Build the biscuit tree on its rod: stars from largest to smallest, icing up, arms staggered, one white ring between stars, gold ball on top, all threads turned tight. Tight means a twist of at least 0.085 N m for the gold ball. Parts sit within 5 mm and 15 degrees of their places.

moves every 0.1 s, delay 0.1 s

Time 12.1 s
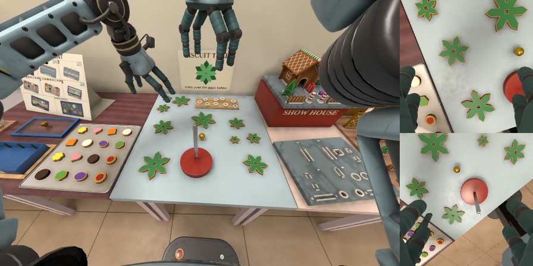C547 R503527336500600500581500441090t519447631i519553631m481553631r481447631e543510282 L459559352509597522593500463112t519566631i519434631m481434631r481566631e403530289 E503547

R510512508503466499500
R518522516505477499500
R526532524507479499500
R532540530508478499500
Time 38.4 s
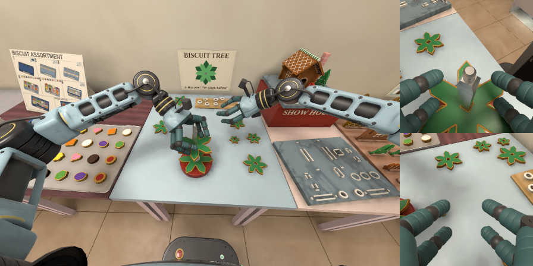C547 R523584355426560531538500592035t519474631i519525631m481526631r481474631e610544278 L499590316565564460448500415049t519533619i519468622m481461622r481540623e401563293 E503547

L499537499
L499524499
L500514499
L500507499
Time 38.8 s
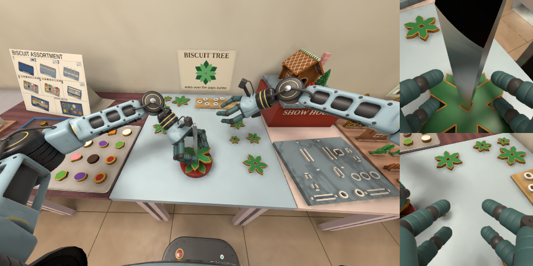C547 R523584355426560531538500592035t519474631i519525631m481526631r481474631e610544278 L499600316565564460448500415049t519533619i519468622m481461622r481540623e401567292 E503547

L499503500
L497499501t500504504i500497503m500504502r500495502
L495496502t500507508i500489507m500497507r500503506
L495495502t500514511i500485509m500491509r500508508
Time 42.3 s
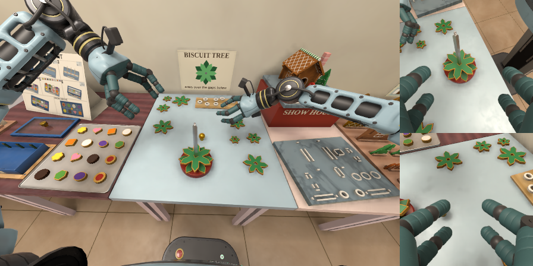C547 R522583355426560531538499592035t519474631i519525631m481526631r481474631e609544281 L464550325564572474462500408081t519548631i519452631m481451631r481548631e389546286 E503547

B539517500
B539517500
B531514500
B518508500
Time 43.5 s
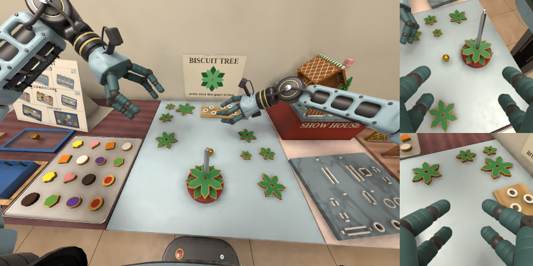C547 R523584355426560530538500592035t519474631i519525631m481526631r481474631e611544277 L464550324564572473462500408081t519548631i519452631m481451631r481548631e390546282 E503547

hold
hold
R499503506500501500500 L501503504500497500500t500496500i500503500m500504500r500497500
R497506515500502500500 L502506509500494500500t500497500i500506500m500507500r500493500
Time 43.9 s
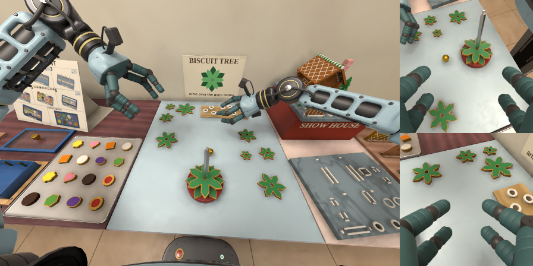C547 R523584355426560531538500592035t519474631i519525631m481526631r481474631e610544278 L464550324564572473462500408080t519548631i519452631m481452631r481548631e390546283 E503547

R494513530500504500500 L504512518500487499500t500497500i500503500m500503500r500497500
R491520544500506500500 L506518526499482498500t500496500i500507500m500507500r500492500
R489525554500508500500 L507523533500478498500t500499500i500499500m500499500r500501500
R488527560500509500500 L508525536500476498500i500499500
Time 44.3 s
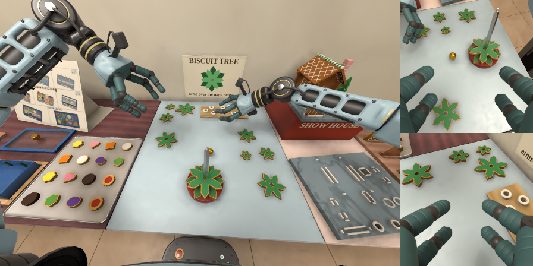C547 R520589367428560534543500590035t519474631i519525631m481526631r481474631e603547285 L466555332569571484477500403070t519543631i519458631m481458631r481542631e390548282 E503547

R488528561500510500500 L508526538500474498500
R489526559501510500500 L508526538500473497500t500501500
R491522549501508500500 L508526538501473497500
R493517536501506500500 L508526538501473497500
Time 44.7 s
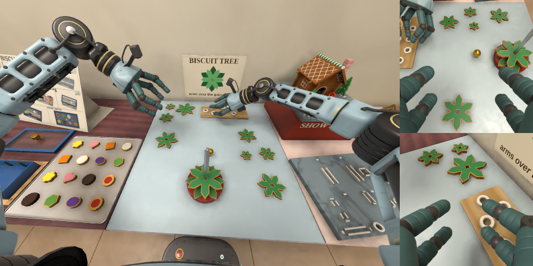C547 R517597385431560540550501586035t519474631i519525631m481526631r481474631e589554295 L468564344572569503504499400073t519544631i519456631m481455631r481544631e389551282 E503547

R496510521 L509526538501474498500e501505501
R498505510501503500500 L509526538501474498500e504503505
L509525538502474498500
L509525538502473498500
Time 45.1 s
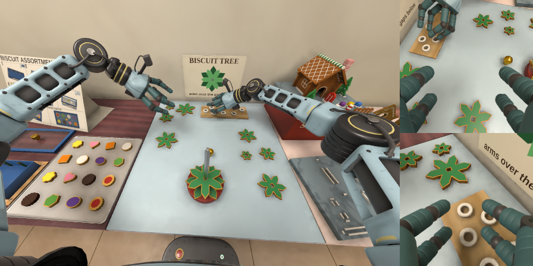C547 R515600391432560542553500585035t519474631i519525631m481526631r481474631e583556297 L471572357570568523531499405073t519545631i519456631m481455631r481545631e390552283 E503547

L509526538502473498500
L509526538502473498500
L509526538502473498500
L509526538503473498500
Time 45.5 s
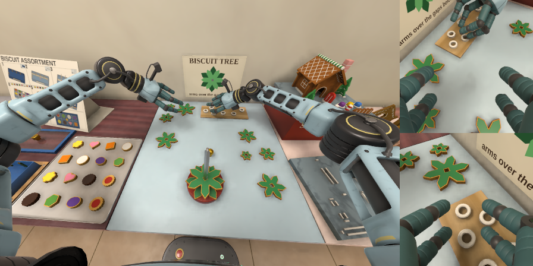C547 R515601391433560543554500584035t519474631i519525631m481526631r481474631e583556297 L473580368563566540554499416073t519545631i519456631m481455631r481545631e393554286 E503547

L509526537503474498500
L509525537503474498500
L509525537503474498500
L509525537503473498500
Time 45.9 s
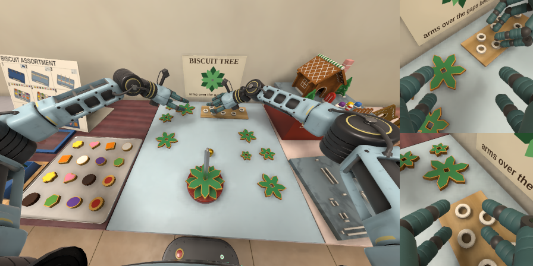C547 R515601391433560543554500584035t519474631i519525631m481526631r481474631e583556297 L475588380551565557575500434073t519545631i519456631m481455631r481545631e398555291 E503547

L509525537503473499500e534506523
L510525537503473499500e538507523
L510525537503474499500
L509524535503475499500
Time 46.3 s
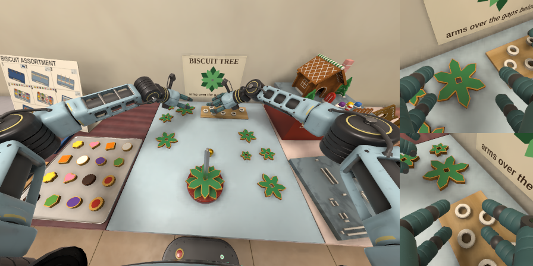C547 R515600391433560543554500584035t519474631i519525631m481526631r481474631e583556297 L477597394531563571592500460073t519545631i519456631m481455631r481545631e409556298 E503547

L507519529503479499500
L505514521503484500500
L503509512502490500500
hold
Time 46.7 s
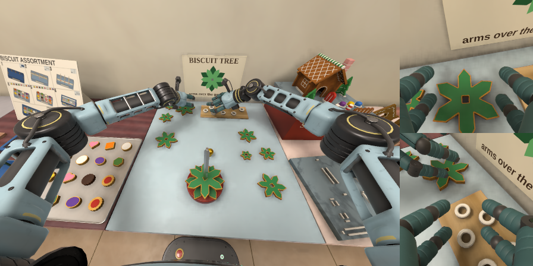C547 R515600391433560543554500584035t519474631i519525631m481526631r481474631e583556297 L478602402519561577597500477073t519545631i519456631m481455631r481545631e419559302 E503547

L500501502
hold
hold
hold
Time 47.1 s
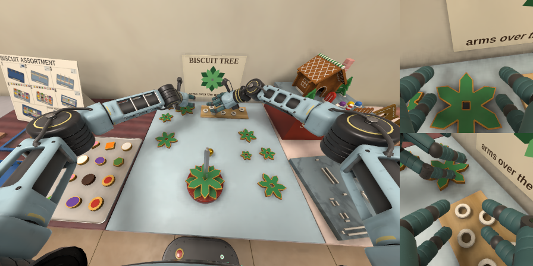C547 R515600391433560543554500584035t519474631i519525631m481526631r481474631e583556297 L479603403516560578598500480073t519545631i519456631m481455631r481545631e420560302 E503547

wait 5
R500505498
R500511498
R500516498
R500518498e494507502
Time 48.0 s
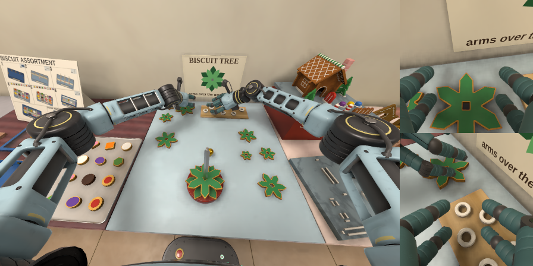C547 R515604391433560543554500584035t519474631i519525631m481526631r481474631e582558297 L479603403516560578598500480073t519545631i519456631m481455631r481545631e420560302 E503547

R499516498e493506503
R500511498t500505500i500495500m500495500r500504500e494504503
R500506498e496505502
R501504499m500495500r500504500
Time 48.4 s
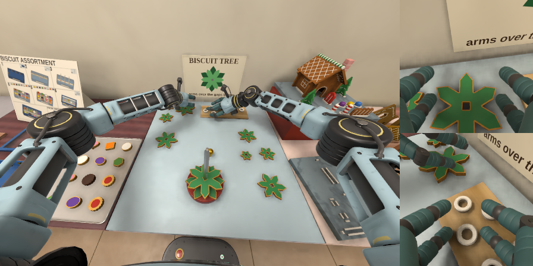C547 R515607391432560543554500584027t519479631i519522631m481522631r481477631e582559297 L479603403516560578598500480073t519545631i519456631m481455631r481545631e420560302 E503547

Rt500504500i500495500m500495500r500504500
Rr500504500
R500499498t500501500i500499500m500499500r500501500
R499497498t500503499i500495498m500494498r500505498
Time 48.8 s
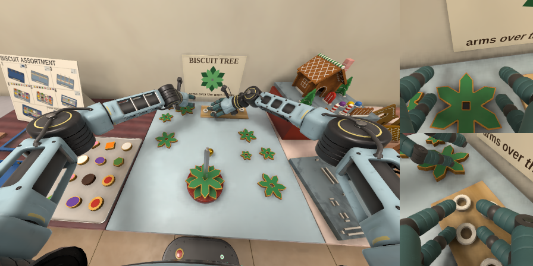C547 R515607391433560543554500584021t519481631i519518631m481520631r481480631e582559298 L479603403516560578598500480073t519545631i519456631m481455631r481545631e420560302 E503547

R499489498t500506498i500490497m500488496r500511497
R499480495500499500500t500509497i500486495m500483494r500515495
R498466484500496500500
R496456470500492500500t500495502i500507503m500500501r500501501
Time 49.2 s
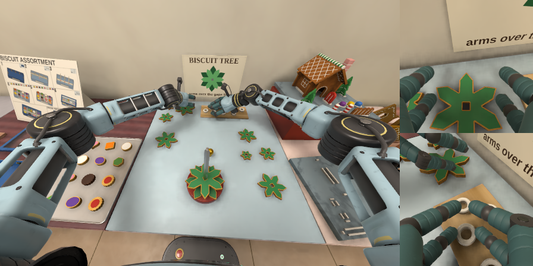C547 R515601389432560542552500585000t519490628i519506627m481517630r481482630e583556297 L479603403516560578598500480073t519545631i519456631m481455631r481545631e420560302 E503547

R494453456500488500500t500493503
R492455445500485500500r500502501
R491458438500483500500
R490459434500482500500e529479480
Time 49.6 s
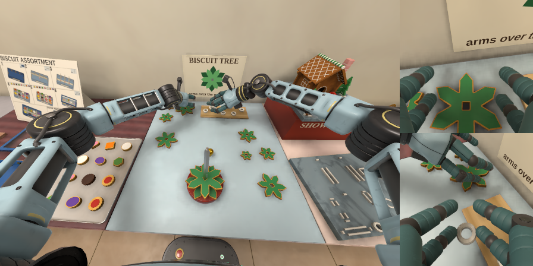C547 R513587373427560532539499592017t519483631i519516631m481520632r481481632e594548292 L479603403516560578598500480073t519545631i519456631m481455631r481545631e420560302 E503547

R490459433499481500500m500497499r500503499
R490460433499481500500i500501500r500504499
R490460433499481500500m500496499
R490460433500481500500
